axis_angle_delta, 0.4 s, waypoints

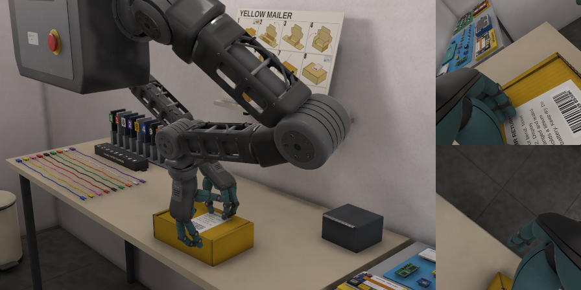R 201 -146 911, 73 7 -68, -68 -5 -74, 96, tips 15 -12 123, 23 104 125, 6 106 125, -10 40 66. L 349 -7 846, 1 -1 -100, -15 99 -1, 37, tips 15 -21 124, 24 -73 125, 6 -74 125, -10 -40 66. Base. Camera -525 -1048 1440, 62 73 -29, 76 -65 -1

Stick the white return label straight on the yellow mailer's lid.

right position: 0.0 0.0 0.0; thumb: 0.0 0.0 0.0; index: 0.0 0.1 0.0; middle: 0.0 0.0 0.0; ring: 0.0 0.0 0.0
left position: -0.2 0.0 0.8; rotation: 0.78 0.62 0.00 0.3; gripper: 4.1; thumb: -0.1 0.1 0.0; index: 0.0 0.0 0.0; middle: 0.1 -0.5 0.2; ring: 0.0 0.0 0.0
base: 0.0 0.0 0.0
